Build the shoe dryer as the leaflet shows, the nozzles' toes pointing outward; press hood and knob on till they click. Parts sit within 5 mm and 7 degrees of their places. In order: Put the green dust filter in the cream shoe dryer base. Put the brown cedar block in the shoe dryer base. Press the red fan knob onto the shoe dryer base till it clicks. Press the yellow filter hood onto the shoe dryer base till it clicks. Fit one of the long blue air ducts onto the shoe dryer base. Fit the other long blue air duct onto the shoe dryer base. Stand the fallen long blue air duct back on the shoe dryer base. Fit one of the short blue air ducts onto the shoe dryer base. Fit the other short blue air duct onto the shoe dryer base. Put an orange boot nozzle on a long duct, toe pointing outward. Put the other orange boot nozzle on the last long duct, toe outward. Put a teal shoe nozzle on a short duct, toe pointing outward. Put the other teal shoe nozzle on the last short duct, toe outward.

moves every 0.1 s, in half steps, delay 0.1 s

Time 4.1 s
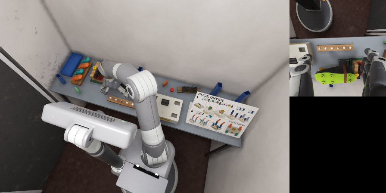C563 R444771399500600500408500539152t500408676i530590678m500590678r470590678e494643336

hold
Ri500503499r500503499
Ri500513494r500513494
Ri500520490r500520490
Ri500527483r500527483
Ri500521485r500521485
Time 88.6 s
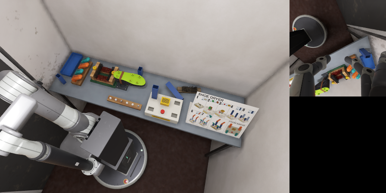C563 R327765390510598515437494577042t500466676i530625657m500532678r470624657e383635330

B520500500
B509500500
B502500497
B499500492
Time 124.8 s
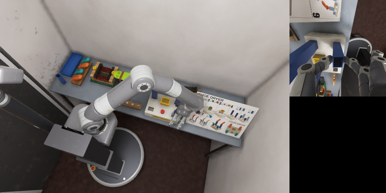C563 R555797368478597511471505404025t500475675i530608671m500523677r470599675e494667360

R492522518482500494500
R496522509489500496500
R499518504
hold
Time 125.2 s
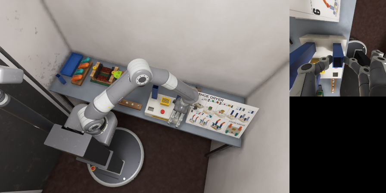C563 R554802372483598499471494404025t500475675i530608671m500523677r470599675e491669369

hold
R498500502
hold
Rt500521492m500466485
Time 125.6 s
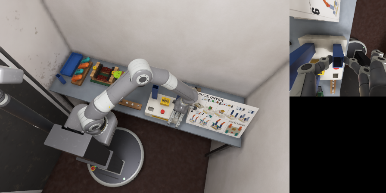C563 R554803372483599499471494404025t500475675i530608671m500523677r470599675e492669369

R500498500t500507498m500488496
Rt500499500m500501500
R500498500t500498500m500502500
Rt500497500m500502500
Rt500496500m500503500
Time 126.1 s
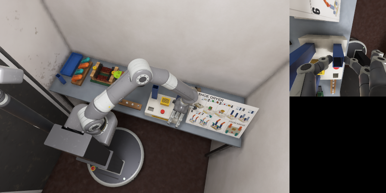C563 R554803372483599499471494404030t500472675i530608671m500526678r470599675e492669369

R500500498t500494500i500508494m500506500r500512492
Ri500507495r500519488
Ri500513490r500519487
R500486500t500497500i500510492m500503500r500514490
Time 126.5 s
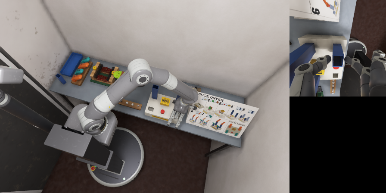C563 R554803372483599499471494404041t500467675i530612667m500531678r470613666e492669369

R500464500i500505496
R494438501500498500500i500506495
R485416505500496500500r500505496
R462410514498488498500r500505496
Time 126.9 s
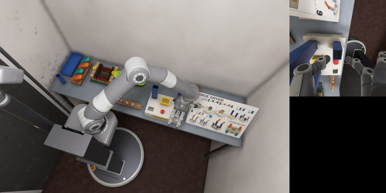C563 R553793372483599499472494404045t500465675i530622659m500534678r470620661e488665369

R432418525498478498500i500502498
R403438535500470498500e413428484
R386462541499464496500i500502498e410436481
R380484543499460496500i500503497r500502498
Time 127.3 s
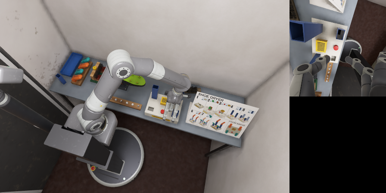C563 R537777378487599496490495401046t500465675i530622659m500534678r470623658e472650366

R377500545499460496500
R377508545499460496500
R378510543499462496500
R380510543499462496500
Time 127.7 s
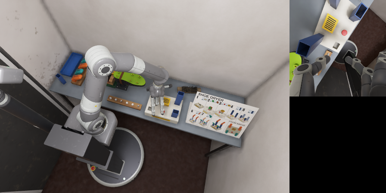C563 R510777388493599493520494402046t500465675i530622659m500534678r470623659e453640363

R378512543502460498500
R378512543502462498500
R380510543503462497500
R380510543503462497500
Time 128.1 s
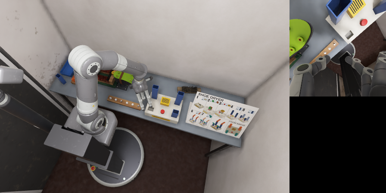C563 R484780397499600492548493412046t500465675i530622659m500534678r470623659e440635359

R380512541503462497500
R380512543503460497500
R380512543503460497500
R380510543504462499500
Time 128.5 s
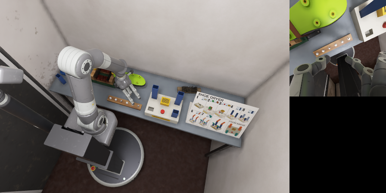C563 R457782407505600495572493431046t500465675i530622659m500534678r470623659e432634357

R380510541506462499500
R380512543506462499500
R380512543506462501500
R380512543506462501500
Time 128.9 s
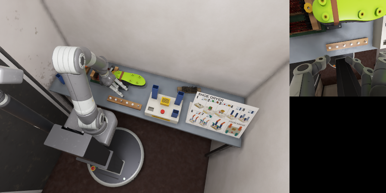C563 R431785416508600500589493454046t500465675i530622659m500534678r470623659e425634360

R380510543504460501500e475510536
R378510543504460501500e474514540
R381512545506462501500e468516542
R380512543507462503500
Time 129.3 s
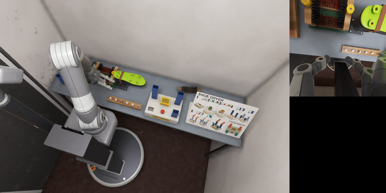C563 R404787426508600505598493483046t500465675i530622659m500534678r470623659e418636368

R382512542507462503500
R382512542507460503500
R382512542507460503500
R383510544507462503500
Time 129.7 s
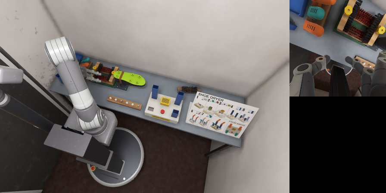C563 R378790435505599511599494512046t500465675i530622659m500534678r470623659e409641377

R383510544507462503500
R383512544505462503500
R382512542505460503500e465542547
R383512544507460505500
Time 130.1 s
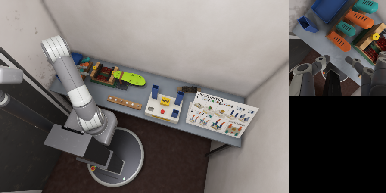C563 R351793445500599515591494541046t500465675i530622659m500534678r470623659e399649387

R385514544505462505500
R385518544505462505500
R387526543505462505500
R408532537505470505500
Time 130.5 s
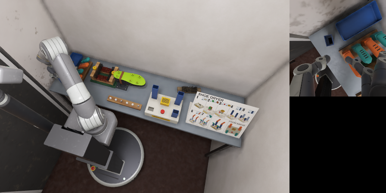C563 R325796454493598517575494566046t500465675i530622659m500534678r470623659e390660397

R442538525503480505500
R472532514503490503500r500503497
hold
R500502502
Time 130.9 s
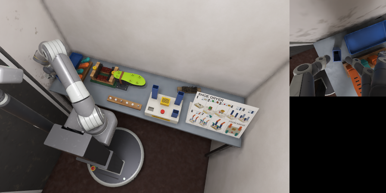C563 R313803458489598517566494575046t500465675i530622659m500534678r470623659e383672404

R504500501500500502500
hold
hold
hold
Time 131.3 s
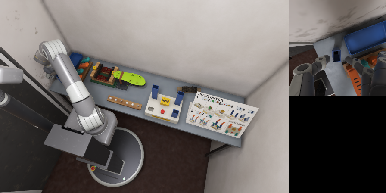C563 R313804459488598518566495575046t500465675i530622659m500534678r470622659e384672404

hold
hold
R498502500500490500500
R496508499500482500500
R496522499500484500500e506518517
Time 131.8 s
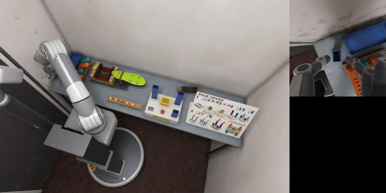C563 R313804459487598517563495577046t500465675i530622659m500534678r470622659e384672404

R498534498500490500500e500522516
R500538500e493524514
R500534500
R502520500
